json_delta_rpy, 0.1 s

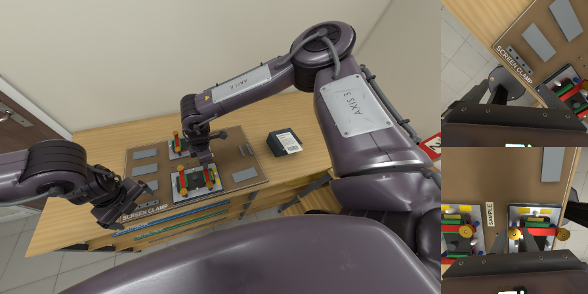R 450 -37 80, -1 0 -100, -99 -13 1, 34. L 316 211 118, 0 0 -100, 68 -74 0, 110. Base. Camera 126 -19 622, 57 -16 -81, -27 -96 0

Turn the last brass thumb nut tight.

{"right": {"position": {"x": 0.8, "y": 0.1, "z": 0.0}, "rotation": {"roll": 0.0, "pitch": 0.2, "yaw": 12.8}}, "left": {"position": {"x": 0.0, "y": 0.3, "z": -0.1}}}
